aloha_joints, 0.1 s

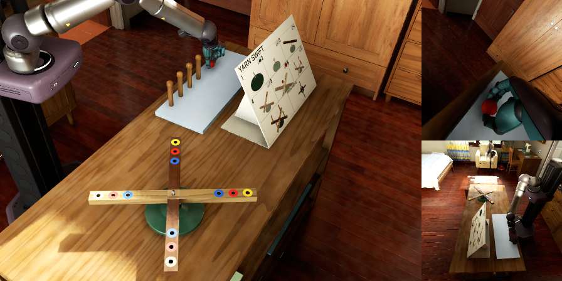R joints -25 68 20 64 26 32 -80, 523 460 37, 0 0 -100, 0 100 0, 28, tips 15 27 124, 24 70 125, 6 70 125, -10 40 64, -21 39 57. Torso joints 697. Camera 929 -912 979, -20 69 -69, 96 29 2
[-0.445, 1.188, 0.344, 1.117, 0.447, 0.557, -1.396, 0.30, 0.015, 0.027, 0.124, 0.024, 0.070, 0.125, 0.006, 0.070, 0.125, -0.010, 0.040, 0.064, -0.021, 0.039, 0.057, 0.697]

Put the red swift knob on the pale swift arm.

[-0.446, 1.161, 0.341, 1.130, 0.447, 0.567, -1.384, 0.13, 0.019, 0.062, 0.110, 0.021, 0.050, 0.119, 0.006, 0.051, 0.118, -0.010, 0.040, 0.061, -0.020, 0.039, 0.055, 0.697]
